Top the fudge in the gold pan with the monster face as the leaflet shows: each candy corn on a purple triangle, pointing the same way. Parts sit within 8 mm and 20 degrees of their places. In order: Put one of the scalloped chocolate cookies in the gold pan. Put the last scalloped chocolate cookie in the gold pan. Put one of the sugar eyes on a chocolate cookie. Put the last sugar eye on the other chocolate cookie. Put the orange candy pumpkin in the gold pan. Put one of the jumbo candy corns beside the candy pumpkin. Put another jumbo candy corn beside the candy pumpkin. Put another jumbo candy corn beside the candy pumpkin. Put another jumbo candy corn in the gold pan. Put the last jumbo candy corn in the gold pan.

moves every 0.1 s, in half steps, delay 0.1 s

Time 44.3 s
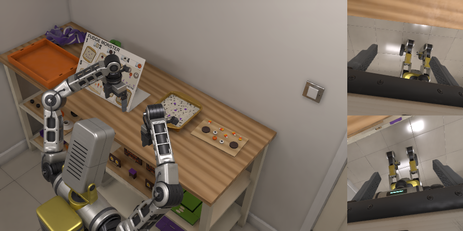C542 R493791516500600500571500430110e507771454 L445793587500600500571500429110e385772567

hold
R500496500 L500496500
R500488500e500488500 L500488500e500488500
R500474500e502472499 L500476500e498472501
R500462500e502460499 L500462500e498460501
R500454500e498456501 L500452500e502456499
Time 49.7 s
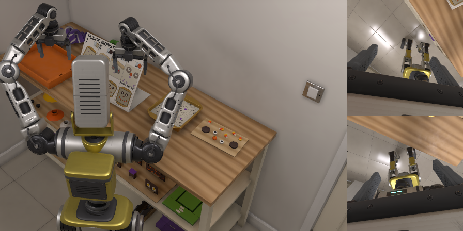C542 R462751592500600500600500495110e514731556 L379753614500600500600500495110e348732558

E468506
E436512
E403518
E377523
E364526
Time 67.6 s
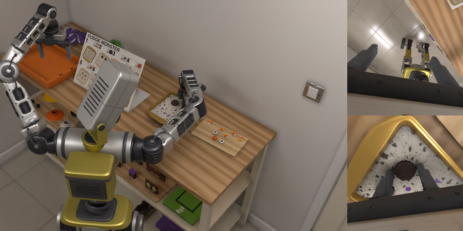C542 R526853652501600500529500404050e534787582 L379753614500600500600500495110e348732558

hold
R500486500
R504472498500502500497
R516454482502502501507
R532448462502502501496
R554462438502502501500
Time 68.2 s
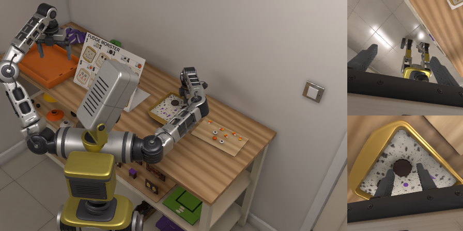C542 R528846650500600501528501404047e536784580 L379753614500600500600500495110e348732558

R571484418502504501492e572484417
R580498410502504501500
R578500408502504501497
R577500410502504501500
R577500410502504501500
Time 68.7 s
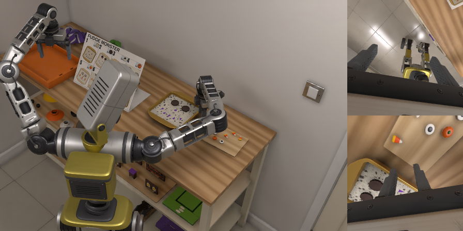C542 R546843630500600503525503403035e555781557 L379753614500600500600500495110e348732558

R578504408
R576508412502504501500
R566522422
R554536438500502500500
R535538461500502500500
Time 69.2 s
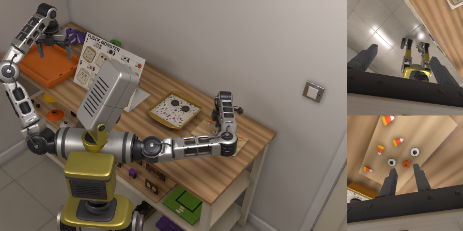C542 R567845607499600506522506403035e564789532 L379752614500600500600500495110e348732558

R517530480
R505516494
hold
hold
hold
R501512498
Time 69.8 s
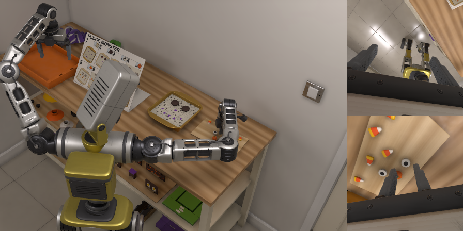C542 R572851601499600506521506402035e564791527 L379753614500600500600500495110e348732558

R503524500
R503532500497500500500
R500532500
R500526500
R500518500
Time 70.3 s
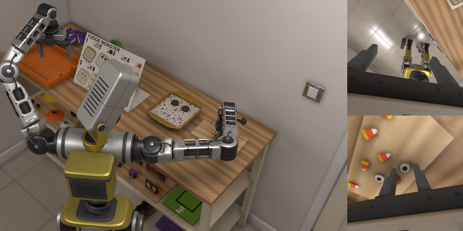C542 R572857601499600504521505402035e564792528 L379753614500600500600500495110e348732558

R500510500
R500506500
hold
hold
hold
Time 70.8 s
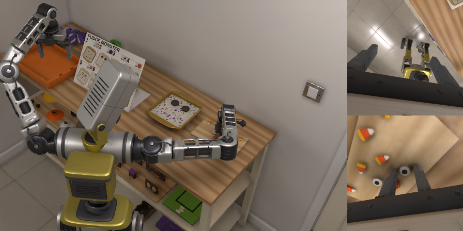C542 R572860601499600504521505402035e564792528 L379753614500600500600500495110e348732558

R500500500500500500481
hold
hold
R500500500500500500492
R500492500
R500478500
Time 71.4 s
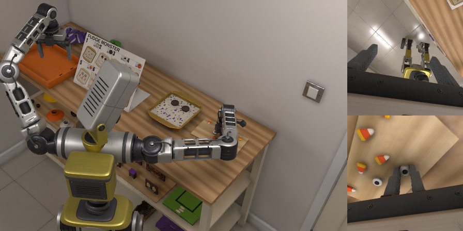C542 R572860601499600504521504402021e564792528 L379753614500600500600500495110e348732558

R498452503
R490424510
R469422532500498500500
R440446563e491468557
R420472583e484462580
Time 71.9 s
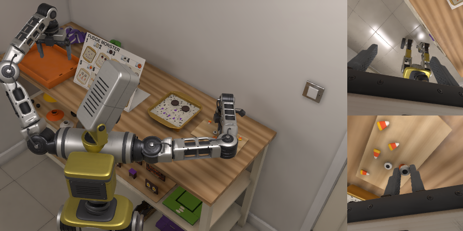C542 R567845606499600505522505403021e564790530 L379752614500600500600500495110e348732558

R415490591e476464588
R412500592502498501500
R411500593503498500500
R411500593
R412500592
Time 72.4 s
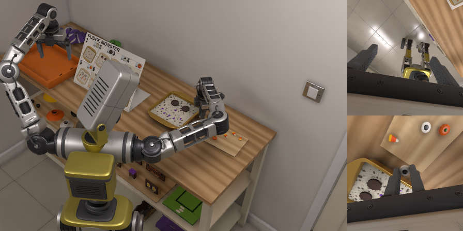C542 R543842630499600505523505403021e556781554 L379752614500600500600500495110e348732558

R412500592502498501500
R412500592
R416500590
R422500582
R439500564503498500500
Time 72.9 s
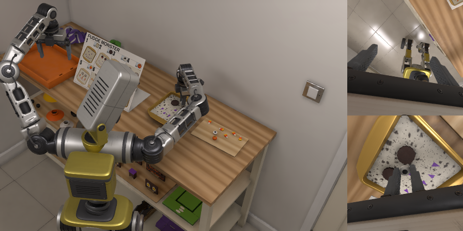C542 R519843655498600505524505403021e536781579 L379753614500600500600500495110e348732558

R461504544
R481504523
hold
R499498502
hold
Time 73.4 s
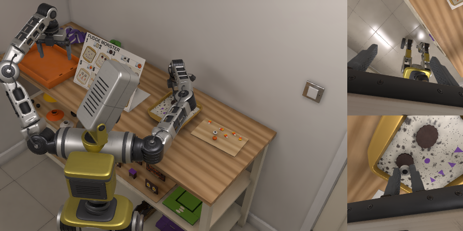C542 R511843663499600506525506403021e522784588 L379753614500600500600500495110e348732558

hold
R502510501498500499500
R503522502
R503530502
R502528501
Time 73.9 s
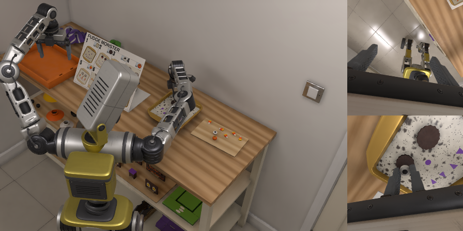C542 R511845663499600505525505403021e521785589 L379753614500600500600500495110e348732558

R500522500
R500516500
R500510500
R500504500500500500514
R500502500500500500508
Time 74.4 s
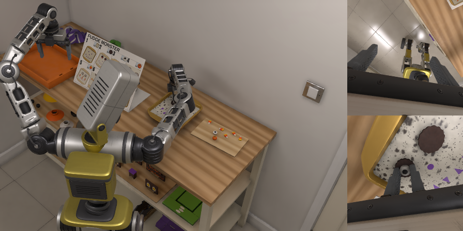C542 R512851663499600505525505403021e521788589 L379753614500600500600500495110e348732558

R500500500
hold
hold
hold
R500488500
R505474496
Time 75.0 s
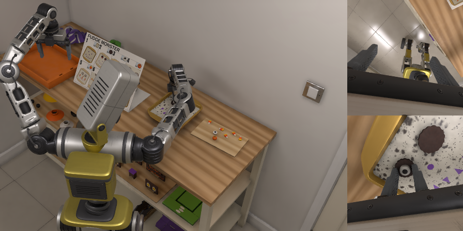C542 R512851663499600505525505403029e521788589 L379753614500600500600500495110e348732558

R524462478500496500504e534468480
R548460458498492499500
R570474437497486500500
R584492425496482499500
R587500420496480499500
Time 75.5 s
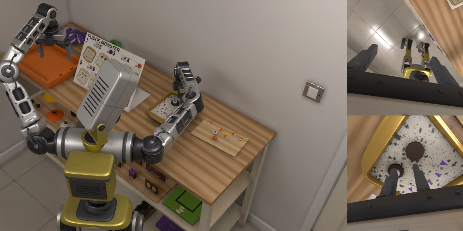C542 R521842655499600505531505405033e533781582 L379753614500600500600500495110e348732558

R587500420496480499500
R588500418497480500505
R590500419496480499500
R589502421496480499497
R585506423497480498500
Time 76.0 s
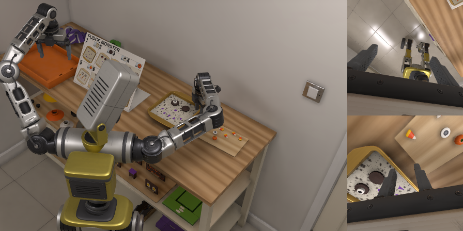C542 R545842633499600502548502412038e552782561 L379753614500600500600500495110e348732558

R575522431498484499500
R560536444497490500500
R540538465
R520530482
R507516493
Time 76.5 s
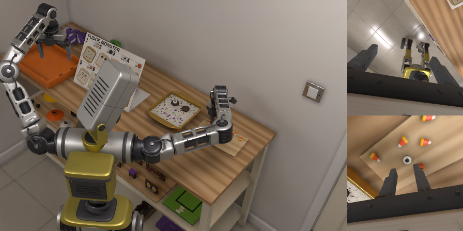C542 R564849617500600500559500419035e560786546 L379753614500600500600500495110e348732558

hold
R499500502
hold
hold
hold
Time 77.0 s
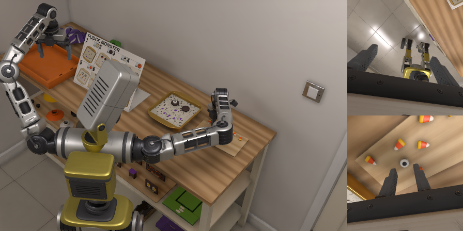C542 R564851616500600500558500419035e560787545 L379753614500600500600500495110e348732558

R500512500e499496502
R502526501e498496503
R500532503503500500500
R502532501
R501528498
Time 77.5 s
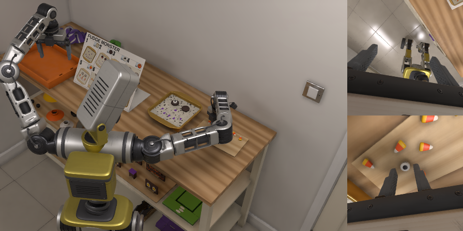C542 R564855617500600500558500419035e560787546 L379753614500600500600500495110e348732558

R500520500
R500512500
hold
hold
R500500500
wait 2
R500500500500500500481
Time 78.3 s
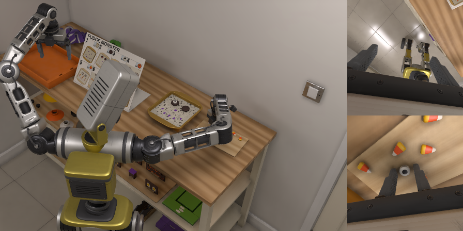C542 R565860617500600501558500419035e560788547 L379753614500600500600500495110e348732558

hold
hold
hold
R500494500
R500480500500500500492
R498458503
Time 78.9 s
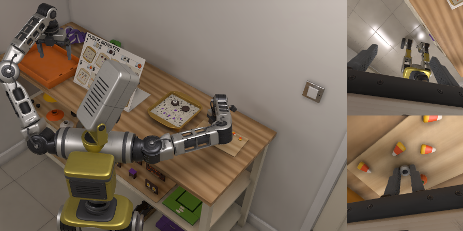C542 R565860617500600500558500419021e560788547 L379753614500600500600500495110e348732558

R493432507
R475426524
R448440549
R425464569497498500500
R416486580
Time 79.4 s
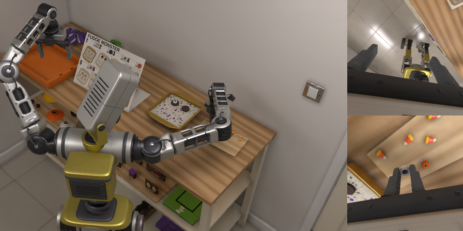C542 R559844622500600501558501419020e558784550 L379752614500600500600500495110e348732558

R413500583500498500500
R413502583e440488583
R417500578
R425500569
R441504554500498500500
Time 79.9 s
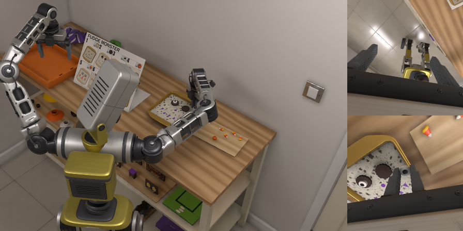C542 R535842644500600500559500419020e543781573 L379753614500600500600500495110e348732558

R463504538
R482504519
R493502507
hold
hold
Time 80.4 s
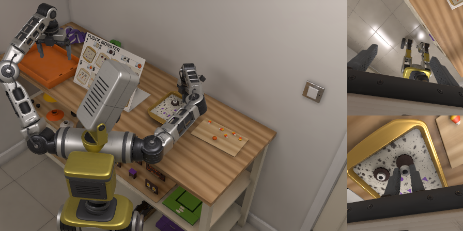C542 R526843652500600499560500420020e533782581 L379753614500600500600500495110e348732558

hold
R501510498
R503520500
R503526500503500500500
R500526500
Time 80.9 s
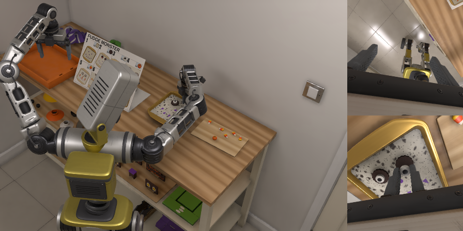C542 R526846652500600500560500420020e534783581 L379753614500600500600500495110e348732558

R501522498
R500516500
R500508500
R500504500500500500515
R500502500500500500509
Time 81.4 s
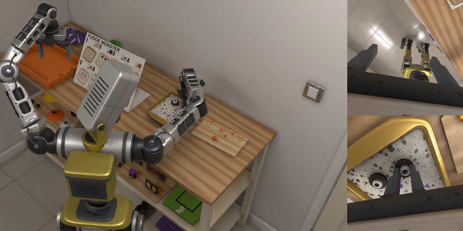C542 R526851652500600501560501420020e535785581 L379753614500600500600500495110e348732558

hold
hold
hold
hold
R500486500
R504472495
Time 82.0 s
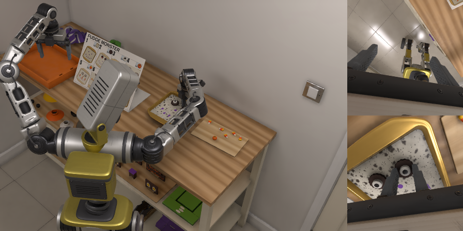C542 R526851652500600501560501420029e534785581 L379753614500600500600500495110e348732558

R520460475500498500504
R541460450
R561474426
R573492409497498500503
R576500404
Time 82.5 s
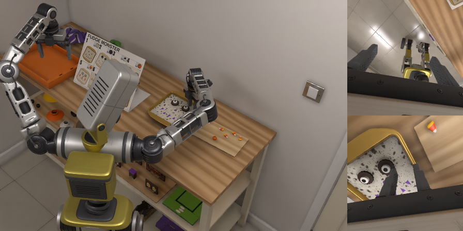C542 R536842640500600501561500421036e545781571 L379753614500600500600500495110e348732558

R576500404
R576500404499498502500
R574506408
R564522418
R552536434498498499500
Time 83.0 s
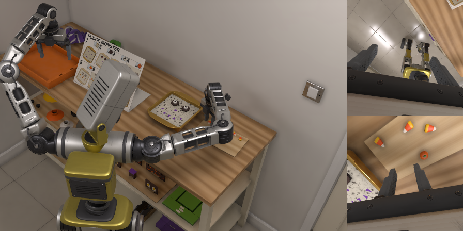C542 R555843617500600500562501422036e560785545 L379753614500600500600500495110e348732558

R533538457
R516530477
R506516492
hold
hold
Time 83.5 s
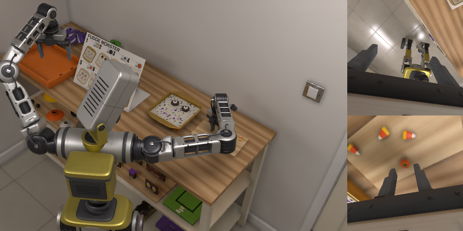C542 R564851607500600500563500422036e563789535 L379753614500600500600500495110e348732558

hold
R500514500
R500526500
R500534500500502500500
R500532500
R500526500
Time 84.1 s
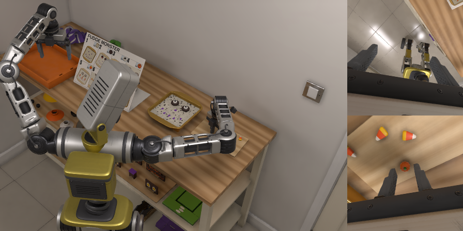C542 R564855606500600500562500422036e563789536 L379753614500600500600500495110e348732558

R500520500
R500512500
R500506500
hold
hold
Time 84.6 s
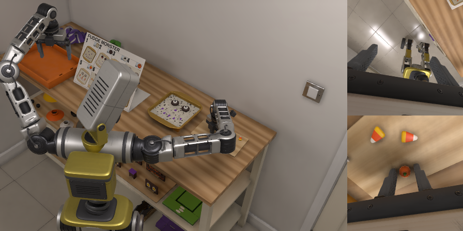C542 R564860606500600500562500422036e563790536 L379753614500600500600500495110e348732558

hold
R499500502500500500481
hold
R500500500
R500500500500500500491
R500492500e498492499
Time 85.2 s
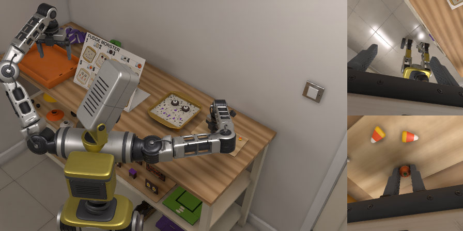C542 R563860607500600500562500422022e563790536 L379753614500600500600500495110e348732558

R500480500
R496456502
R493430507
R474424523
R443442548
